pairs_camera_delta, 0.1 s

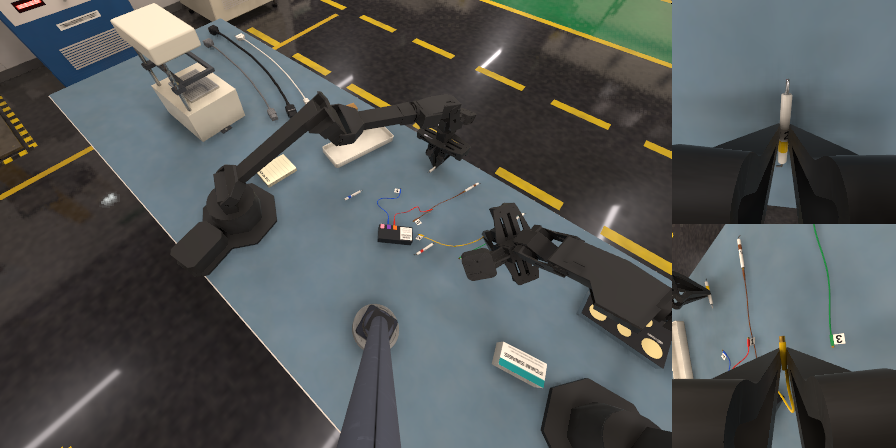R 330 27 575, -1 -10 100, 37 92 10, 4. L 314 -186 811, 18 50 85, -63 -60 49, 5. Camera 649, 0 -47 -88

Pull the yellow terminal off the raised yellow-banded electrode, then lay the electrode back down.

R: position x=+19 y=+16 z=-15 rotation rx=-1.7 ry=+2.0 rz=+1.0 grip=-4 | L: position x=+1 y=+1 z=+8 rotation rx=+0.8 ry=+0.3 rz=-0.2 grip=-4
